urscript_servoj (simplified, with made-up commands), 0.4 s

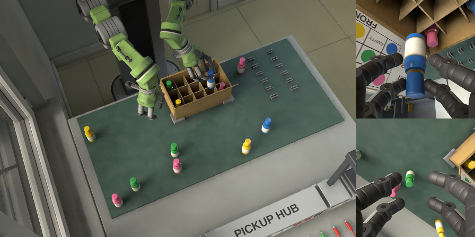R joints -7 15 66 36 109 160 -17, 583 -134 307, 0 -1 -100, -69 73 0, 31, tips 19 -23 146, 18 23 147, -18 23 147, -18 -23 147. L joints -29 -20 44 96 96 133 101, 469 140 219, 41 41 -82, -71 71 0, 30, tips 18 23 146, 18 -23 146, -18 -18 147, -18 17 147. Torso joints 818. Base. Camera 1333 -285 1647, -45 15 -88, 39 92 -4
right: servoj([-0.1291, 0.2699, 1.1468, 0.6292, 1.9004, 2.7960, -0.2953])
right: rq_move(193)
right: set_thumb([0.019, -0.023, 0.146])
right: set_index([0.018, 0.023, 0.147])
right: set_middle([-0.018, 0.023, 0.147])
right: set_ring([-0.018, -0.023, 0.147])
left: servoj([-0.5106, -0.3521, 0.7649, 1.6709, 1.6693, 2.3271, 1.7680])
left: rq_move(194)
left: set_thumb([0.018, 0.023, 0.146])
left: set_index([0.018, -0.023, 0.146])
left: set_middle([-0.018, -0.018, 0.147])
left: set_ring([-0.018, 0.017, 0.147])
set_torso([0.818])
set_base([0.000, 0.000, 0.0000])

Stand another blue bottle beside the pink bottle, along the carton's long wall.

right: rq_move(192)
right: set_index([0.018, 0.023, 0.146])
right: set_middle([-0.018, 0.022, 0.147])
right: set_ring([-0.018, -0.022, 0.147])
left: servoj([-0.5119, -0.3504, 0.7480, 1.6750, 1.6790, 2.3093, 1.7864])
left: set_index([0.018, -0.022, 0.146])
left: set_middle([-0.018, -0.006, 0.143])
left: set_ring([-0.018, 0.005, 0.143])
